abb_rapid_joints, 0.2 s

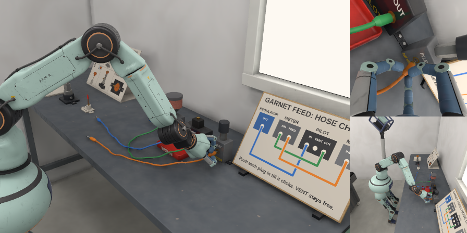R joints 29 47 99 -62 -34 97, 624 -233 891, 77 9 -63, 42 -83 38, 16, tips 0 -20 133, 6 4 125, -18 10 132. Torso joints 291. Base. Camera -89 -1036 1533, 51 75 -42, 83 -56 0
MoveAbsJ [29.2,46.5,98.7,-62.4,-33.6,96.5], vmax, fine, tool0;
g_MoveTo 15.6;
Set_thumb [0.0,-19.8,132.8];
Set_index [6.3,3.8,124.6];
Set_middle [-17.7,9.7,132.5];
Set_torso [290.7];
Set_base [0.0,0.0,0.0];

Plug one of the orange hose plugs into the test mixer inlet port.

MoveAbsJ [29.8,47.7,101.5,-53.0,-39.8,86.9], vmax, fine, tool0;
g_MoveTo 27.9;
Set_thumb [0.0,-20.8,132.8];
Set_index [22.3,12.8,133.6];
Set_middle [-17.7,10.7,132.5];
Set_base [-0.1,0.0,0.0];
